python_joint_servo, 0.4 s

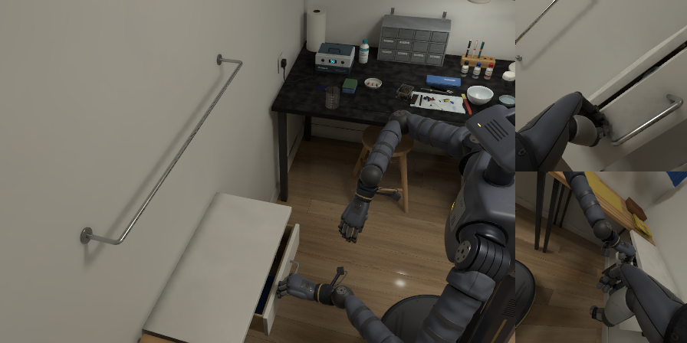R joints 73 39 -89 121 68 -54 11, 404 -15 177, -1 -3 -100, 29 96 -3, 34, tips 15 22 125, 21 72 126, 4 72 125, -13 71 121, -27 74 109. L joints 20 42 -52 98 -42 -40 92, 606 213 83, 66 -3 -75, -75 3 -66, 0, tips 15 -40 123, 21 -51 125, 4 -44 123, -12 -48 121, -28 -53 109. Torso joints 633. Base. Camera 321 1063 1458, 28 -68 -68, -94 -33 -6
right.servo_j([1.280, 0.679, -1.559, 2.106, 1.182, -0.934, 0.189])
right.gripper.move(0.034)
right.move_thumb(0.015, 0.022, 0.125)
right.move_index(0.021, 0.072, 0.126)
right.move_middle(0.004, 0.072, 0.125)
right.move_ring(-0.013, 0.071, 0.121)
right.move_little(-0.027, 0.074, 0.109)
left.servo_j([0.357, 0.731, -0.907, 1.706, -0.726, -0.694, 1.608])
left.gripper.move(0.000)
left.move_thumb(0.015, -0.040, 0.123)
left.move_index(0.021, -0.051, 0.125)
left.move_middle(0.004, -0.044, 0.123)
left.move_ring(-0.012, -0.048, 0.121)
left.move_little(-0.028, -0.053, 0.109)
torso.move(0.633)
base.move(0.000, 0.000, 0.000)

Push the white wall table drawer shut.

right.servo_j([1.279, 0.678, -1.559, 2.102, 1.184, -0.933, 0.187])
right.move_ring(-0.013, 0.072, 0.121)
left.servo_j([0.377, 0.711, -0.896, 1.662, -0.739, -0.664, 1.618])
left.move_thumb(0.016, -0.045, 0.122)
left.move_index(0.021, -0.048, 0.125)
left.move_middle(0.004, -0.050, 0.125)
left.move_ring(-0.013, -0.051, 0.122)
